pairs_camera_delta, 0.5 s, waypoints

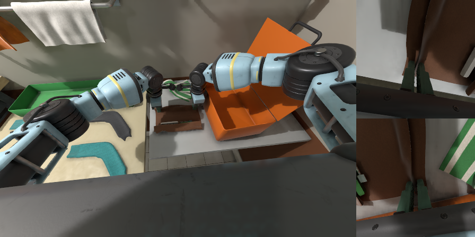R 90 -66 655, 0 54 84, -13 -84 53, 9. L -104 -50 646, 0 54 84, 13 84 -53, 6. Base. Head -6 57. Camera 1309, 0 -54 -84

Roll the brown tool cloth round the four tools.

R: position x=+1 y=+6 z=+1 rotation rx=-0.2 ry=+0.1 rz=-0.1 grip=-2 | L: position x=+0 y=+6 z=+2 rotation rx=-0.4 ry=-0.4 rz=+0.3 grip=-6 | base forward=+0 left=+0 turn_left=+0.0
